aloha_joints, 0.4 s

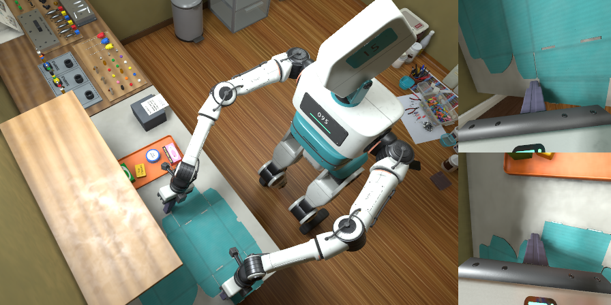R joints 91 11 -122 47 -83 48 -49, 714 -159 816, 41 -1 -91, -91 2 -41, 0. L joints 90 19 -120 47 -81 47 -61, 719 231 815, 41 -1 -91, -91 2 -41, 0. Torso joints 342. Base. Camera 807 281 2120, -31 -34 -89, -80 60 4
[1.569, 0.338, -2.097, 0.820, -1.410, 0.814, -1.065, 0.00, 1.581, 0.195, -2.132, 0.814, -1.448, 0.838, -0.862, 0.00, 0.342, 0.000, 0.000, 0.000]

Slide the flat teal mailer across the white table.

[1.664, 0.445, -2.168, 1.187, -1.574, 0.798, -0.762, 0.00, 1.672, 0.348, -2.177, 1.191, -1.610, 0.824, -0.605, 0.00, 0.343, 0.000, 0.000, 0.000]
